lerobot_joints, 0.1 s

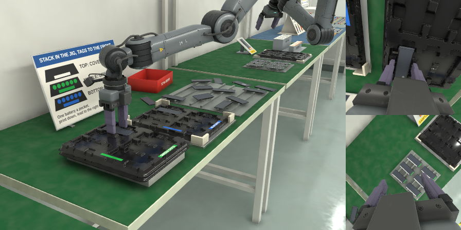R joints -2 0 28 124 2 -94 -2, 427 -459 228, 41 -23 -88, -46 -89 2, 94. L joints 16 35 63 46 0 -84 122, 263 791 57, 0 0 -100, -18 98 0, 47. Torso joints 549. Base. Camera -527 1456 481, 61 -71 -36, -76 -65 1
{"right_j1.pos": -2.0, "right_j2.pos": 0.2, "right_j3.pos": 27.6, "right_j4.pos": 124.0, "right_j5.pos": 1.6, "right_j6.pos": -94.0, "right_j7.pos": -1.6, "right_grip.pos": 100, "left_j1.pos": 16.5, "left_j2.pos": 34.7, "left_j3.pos": 62.5, "left_j4.pos": 45.7, "left_j5.pos": 0.2, "left_j6.pos": -83.7, "left_j7.pos": 122.2, "left_grip.pos": 50, "t1.pos": 549.5, "forward.pos": 0.0, "left.pos": 0.0, "turn_left.pos": 0.0}

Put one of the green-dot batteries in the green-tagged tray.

{"right_j1.pos": -2.0, "right_j2.pos": 0.2, "right_j3.pos": 27.6, "right_j4.pos": 124.1, "right_j5.pos": 1.6, "right_j6.pos": -94.0, "right_j7.pos": -1.6, "right_grip.pos": 100, "left_j1.pos": 16.5, "left_j2.pos": 34.7, "left_j3.pos": 62.5, "left_j4.pos": 45.7, "left_j5.pos": 0.2, "left_j6.pos": -83.7, "left_j7.pos": 122.2, "left_grip.pos": 55, "t1.pos": 549.5, "forward.pos": 0.0, "left.pos": 0.0, "turn_left.pos": 0.0}
